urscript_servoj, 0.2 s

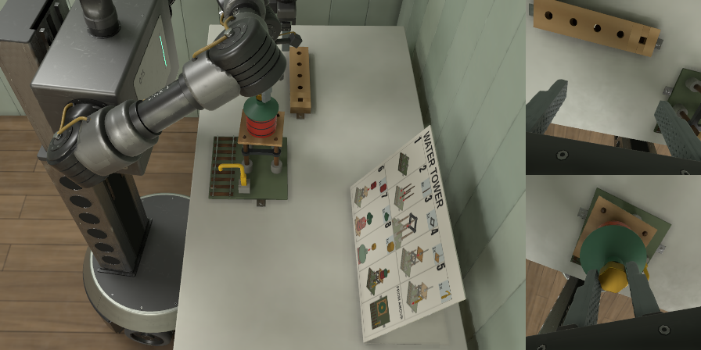R joints 124 -9 -95 106 -69 28 165, 363 72 1027, 0 0 -100, 70 -71 0, 29. L joints 133 50 -123 135 -73 20 -2, 390 330 992, 0 0 -100, 14 -99 0, 95. Torso joints 674. Base. Camera 504 -835 1989, -9 57 -82, 99 15 0
servoj([2.1561, -0.1631, -1.6584, 1.8565, -1.2125, 0.4924, 2.8753]) # right
rq_move(188) # right
servoj([2.3246, 0.8763, -2.1427, 2.3570, -1.2722, 0.3481, -0.0297]) # left
rq_move(34) # left
set_torso([0.674])
set_base([0.000, 0.000, 0.0000])

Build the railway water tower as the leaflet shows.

servoj([2.1622, -0.1645, -1.6645, 1.8556, -1.2034, 0.4962, 2.8332]) # right
rq_move(163) # right
servoj([2.3261, 0.8770, -2.1424, 2.3573, -1.2729, 0.3494, -0.0300]) # left
